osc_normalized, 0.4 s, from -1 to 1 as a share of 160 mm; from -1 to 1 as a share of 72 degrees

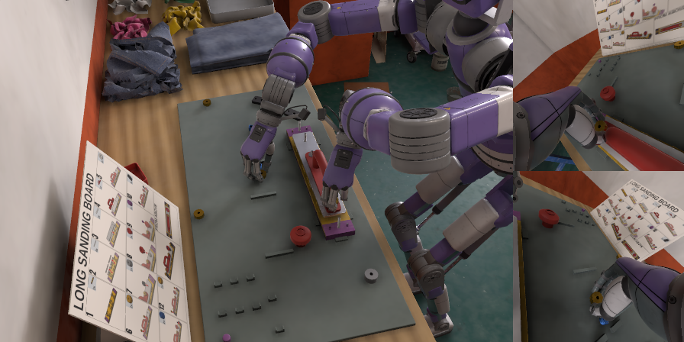R 567 -43 26, 0 0 -100, 77 64 0, 18, tips 15 29 124, 25 61 126, 6 63 125, -10 40 61. L 428 132 72, 0 0 -100, -57 -82 0, 18, tips 16 -30 124, 23 -63 125, 7 -63 125, -10 -43 56. Base. Camera 695 855 915, -9 -71 -70, -98 19 -7

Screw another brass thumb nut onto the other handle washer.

[-0.001, -0.001, 0.168, 0.000, 0.000, 0.000, 0.95, 0.000, 0.000, 0.000, 0.000, 0.000, 0.000, 0.000, 0.000, 0.000, 0.000, 0.007, -0.017, 0.000, 0.000, 0.000, 0.000, 0.000, 0.000, 0.94, 0.000, 0.000, 0.000, 0.000, 0.000, 0.000, 0.000, 0.000, 0.000, 0.000, 0.000, 0.000, 0.000, 0.000, 0.000]
